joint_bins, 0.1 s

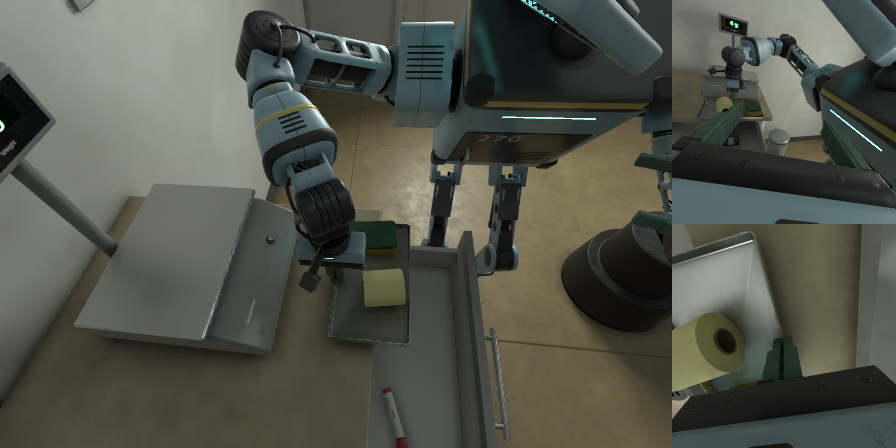R joints -6 123 29 107 113 -70 -148, 477 -388 36, 1 2 -100, 0 -100 -2, 3. L joints 77 15 -11 112 -63 86 -28, 403 58 238, -34 -94 -7, -94 35 -1, 110. Torso joints 361. Camera 778 -310 634, -57 -13 -81, -12 99 -7

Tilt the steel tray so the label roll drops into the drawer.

126 133 131 134 129 132 138 1 128 128 128 128 128 128 128 255 128
